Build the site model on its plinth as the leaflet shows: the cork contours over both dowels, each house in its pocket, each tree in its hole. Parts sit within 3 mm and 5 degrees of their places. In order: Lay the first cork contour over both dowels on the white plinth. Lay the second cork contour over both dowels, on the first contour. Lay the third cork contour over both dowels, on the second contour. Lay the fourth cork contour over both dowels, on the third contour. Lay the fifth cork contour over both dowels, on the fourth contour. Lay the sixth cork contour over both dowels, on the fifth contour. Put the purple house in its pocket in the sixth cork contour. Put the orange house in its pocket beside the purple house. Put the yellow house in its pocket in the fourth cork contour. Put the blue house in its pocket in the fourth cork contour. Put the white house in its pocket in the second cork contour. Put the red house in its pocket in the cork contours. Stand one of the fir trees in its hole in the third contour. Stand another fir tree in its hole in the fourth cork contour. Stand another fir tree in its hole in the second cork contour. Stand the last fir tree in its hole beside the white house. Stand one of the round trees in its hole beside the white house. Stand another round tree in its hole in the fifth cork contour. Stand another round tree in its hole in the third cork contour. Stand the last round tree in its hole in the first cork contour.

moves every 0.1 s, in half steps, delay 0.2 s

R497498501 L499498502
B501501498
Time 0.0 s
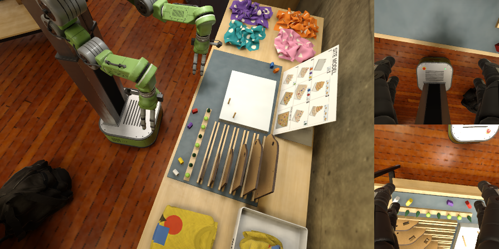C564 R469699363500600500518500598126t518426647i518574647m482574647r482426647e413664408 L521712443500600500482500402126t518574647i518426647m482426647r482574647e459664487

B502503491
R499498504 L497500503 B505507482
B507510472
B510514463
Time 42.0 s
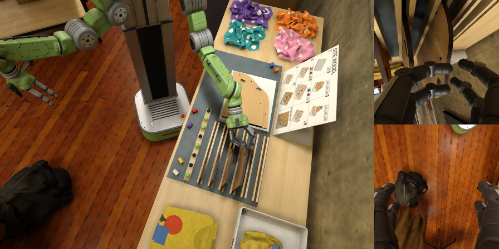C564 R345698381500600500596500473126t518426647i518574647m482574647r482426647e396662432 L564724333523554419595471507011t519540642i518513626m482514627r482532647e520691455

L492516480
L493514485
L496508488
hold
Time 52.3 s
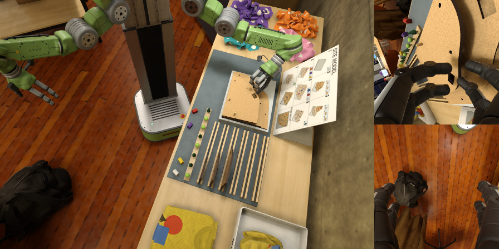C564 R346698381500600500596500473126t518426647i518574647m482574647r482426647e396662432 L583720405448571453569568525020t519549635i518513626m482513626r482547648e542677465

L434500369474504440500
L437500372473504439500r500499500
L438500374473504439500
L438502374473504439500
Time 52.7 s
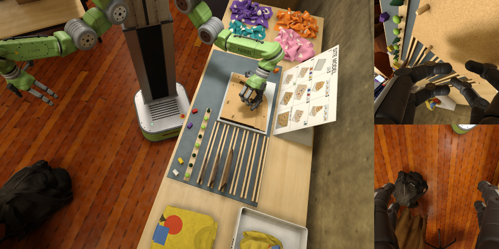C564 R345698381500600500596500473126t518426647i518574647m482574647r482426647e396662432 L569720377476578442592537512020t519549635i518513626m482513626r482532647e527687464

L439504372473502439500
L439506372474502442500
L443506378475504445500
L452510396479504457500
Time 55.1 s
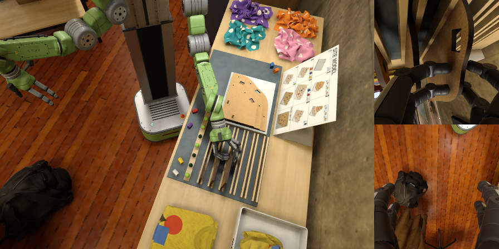C564 R345698381500600500596500473126t518426647i518574647m482574647r482426647e396662432 L547731321523557421595470506020t519549635i518513626m482513626r482532647e517689446

hold
hold
L502498501
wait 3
Lt499486504r500492501
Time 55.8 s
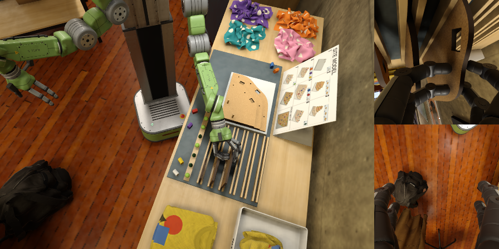C564 R345698381500600500596500473126t518426647i518574647m482574647r482426647e396662432 L547731321523557421595471506020t519549635i518513626m482513626r482532647e517689446

Lt499488505r500487498
Lt499488504r500487497
Lt500486503r500486497
L501500503t500485501m500502499r500486496
Lt500484499i500501499m500503499
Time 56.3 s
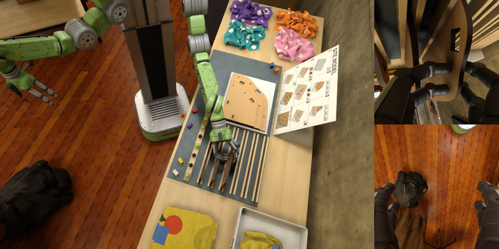C564 R345698381500600500596500473126t518426647i518574647m482574647r482426647e396662432 L547730321523557421595470506006t518535640i518513627m482512626r482527647e517689446

Lt500480495i500502499m500505499
Lt500479495i500504498m500507498
Li500506497
hold
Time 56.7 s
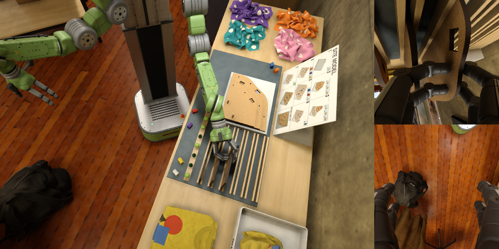C564 R345698381500600500596500473126t518426647i518574647m482574647r482426647e396662432 L547730321523557421595470506000t518528643i518511627m482511627r482526647e517689446

L497502501499500502500
hold
Li500504497m500503497
Li500505496m500505495
L499498502i500507494m500506493
L499492504i500508493m500509492
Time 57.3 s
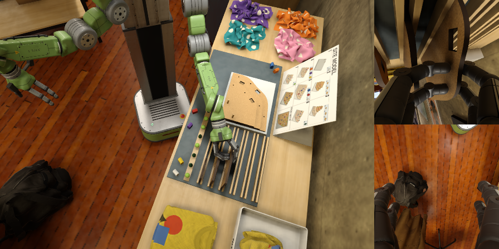C564 R345698381500600500596500473126t518426647i518574647m482574647r482426647e396662432 L547730321523556421595470506000t518527644i518511628m482511628r482526647e517689446

L499480504m500508493
L499466504498498499500i500508494m500508494
L500452511498490495500
L504438518496484492500
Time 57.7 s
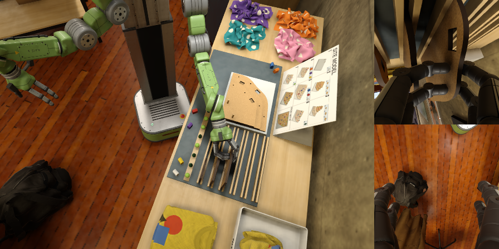C564 R345698381500600500596500473126t518426647i518574647m482574647r482426647e396662432 L547728321523556421595470506000t518526644i518510627m482511627r482525647e517689447

L511432536499480497500
L520432552502480507500i500505499m500503500
L534440573508486526500i500507498m500505500
L541450589514494545500i500506499m500506499
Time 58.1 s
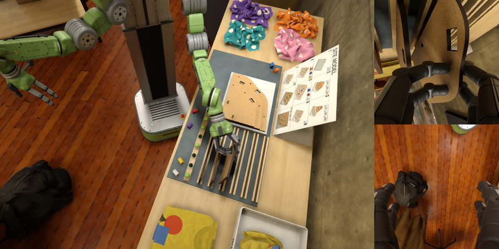C564 R345698381500600500596500473126t518426647i518574647m482574647r482426647e396662432 L549716326534555423593467517000t518525644i518510627m482511626r482525647e515689451

L546460599516500557500i500506500m500506500
L544470603517502561500
L546478603518502564500i500507499m500507499
L544486603520504564500
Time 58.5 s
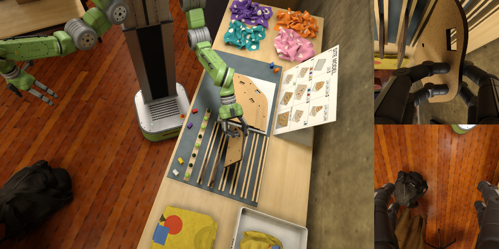C564 R345698381500600500596500473126t518426647i518574647m482574647r482426647e396662432 L556707344517570430598496519000t518526645i518511628m482512627r482525647e520687457

L544496603520504564500
L544504604517504565500
L541512606517504565500
L541520606518504564500
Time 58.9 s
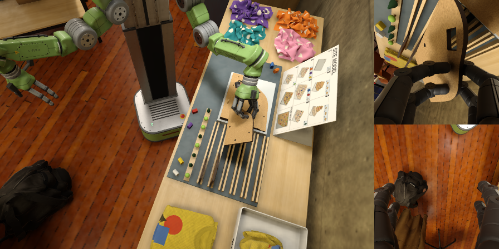C564 R345698381500600500596500473126t518426647i518574647m482574647r482426647e396662432 L564706365482578440591536520000t518526645i518511629m482513628r482527647e530681459

L537532604518504564500
L533538599517504561500
L526542583514502550500
L520538564512502538500
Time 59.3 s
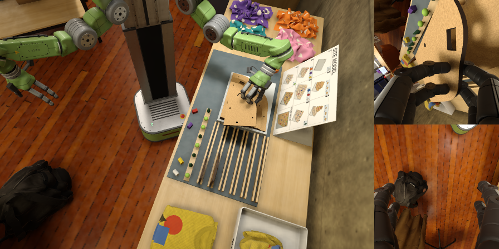C564 R345698381500600500596500473126t518426647i518574647m482574647r482426647e396662432 L571711386447569450567570525000t518526645i518511629m482513628r482527647e542675460

L509530541508502524500
L503518520
L499508508501500503500
hold
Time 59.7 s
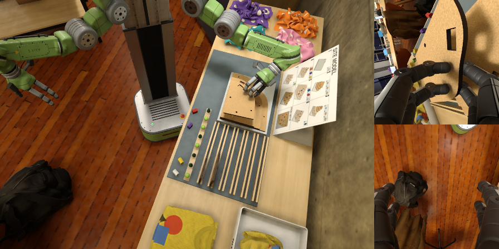C564 R345698381500600500596500473126t518426647i518574647m482574647r482426647e396662432 L574718398431557456549582529000t518526645i518511629m482513628r482527647e549672460

hold
hold
L501502503500502500500
L501508503497504501500
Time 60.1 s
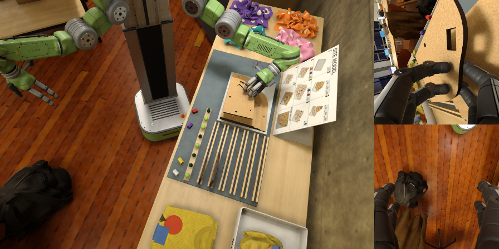C564 R345698381500600500596500473126t518426647i518574647m482574647r482426647e396662432 L574719398431557456549582530000t518526645i518511629m482513628r482527647e549672461

L502518501496506501500
L499526502496506501500
L499526502497504501500
L499522502
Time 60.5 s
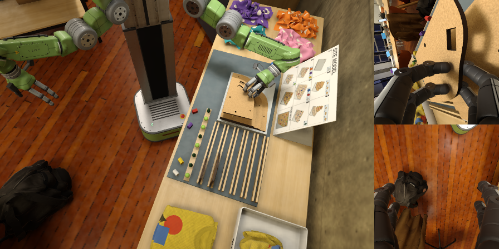C564 R345698381500600500596500473126t518426647i518574647m482574647r482426647e396662432 L574722398429556457549583527000t518526645i518511629m482513628r482527647e551672459

L499516502501500498500
L497512501501500496500
L497506501505500493500
L497504501506500489500
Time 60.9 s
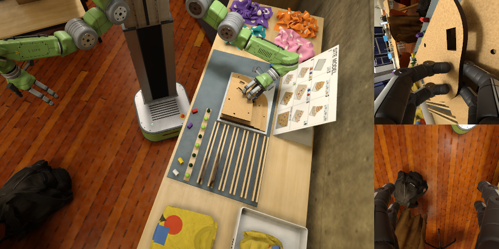C564 R345698381500600500596500473126t518426647i518574647m482574647r482426647e396662432 L574726398428556458549583526000t518526645i518511629m482513628r482527647e552674459

L497502501506500489500
L497502501505500493500
hold
hold
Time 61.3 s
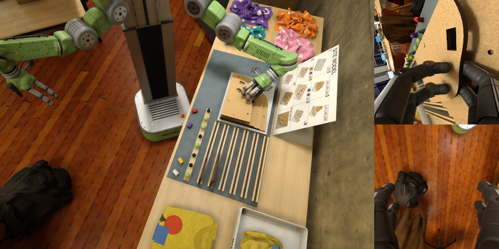C564 R345698381500600500596500473126t518426647i518574647m482574647r482426647e396662432 L574727398432561460554579529000t518526645i518511629m482513628r482527647e549675459

hold
Lt500510498i500503495m500500497r500508500
Lr500510500
Li500504495m500499498r500510500
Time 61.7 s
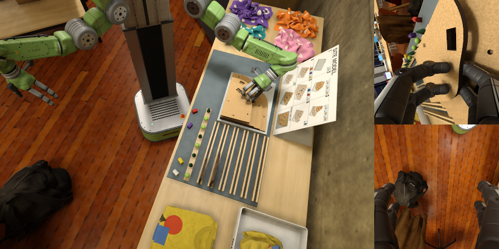C564 R345698381500600500596500473126t518426647i518574647m482574647r482426647e396662432 L574728398432562460555578529000t518528645i518512628m482513628r482528647e549675459

Lt500504499i500501498m500499499r500504500
Li500499501m500500501r500498500
Lt500503499i500499502r500496500
Li500499502r500496500
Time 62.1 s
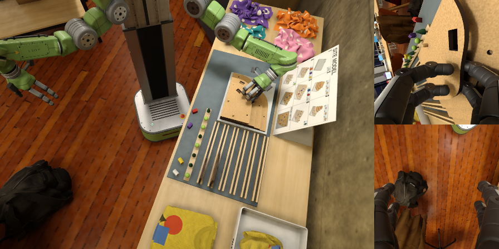C564 R345698381500600500596500473126t518426647i518574647m482574647r482426647e396662432 L574728398432562460555578529006t518537643i518515624m482513625r482536647e549675459

Lt500504499r500496500
Lt500505499r500495500
Lt500506499r500494500
Lt500506498r500493499
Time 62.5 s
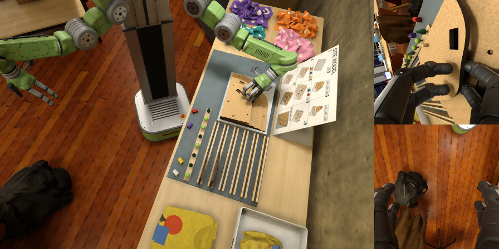C564 R345698381500600500596500473126t518426647i518574647m482574647r482426647e396662432 L574727398432562460555578529010t518539641i518514626m482513626r482533648e549675459

Lt500506498
Lt500507498r500493498
L501500503
L504500506t500507498r500494498
L509500510t500507498
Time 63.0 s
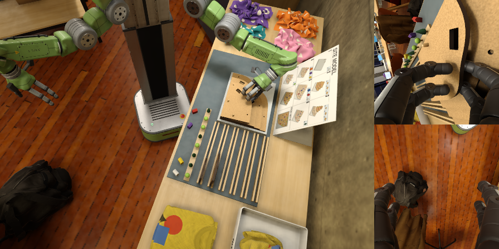C564 R345698381500600500596500473126t518426647i518574647m482574647r482426647e396662432 L574727398433562461555578530011t518541639i518514626m482513626r482531648e549675459

L517500512t500507498r500495498
L520500516t500507498r500496499
L524500517
L525498519t500505498r500498500
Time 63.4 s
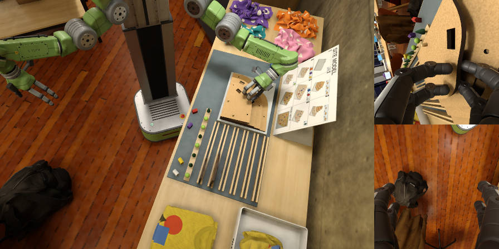C564 R345698381500600500596500473126t518426647i518574647m482574647r482426647e396662432 L576727399433562461555578530013t518543637i518514626m482513626r482531647e551674459

L527496520t500503499r500499501
L526486518r500501502
L522474516r500502501
L508460503498502493500r500502499
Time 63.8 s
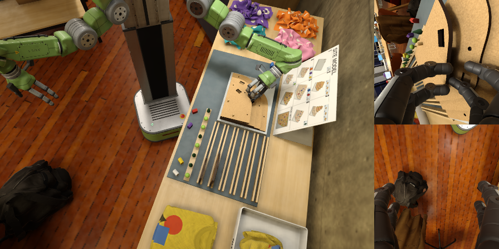C564 R345698381500600500596500473126t518426647i518574647m482574647r482426647e396662432 L581727403432562460555578529018t518547635i518514626m482513626r482530647e556672460

L491456482496502486500
L468464453492504474500
L449476427488506462500
L432492404483508452500r500501500
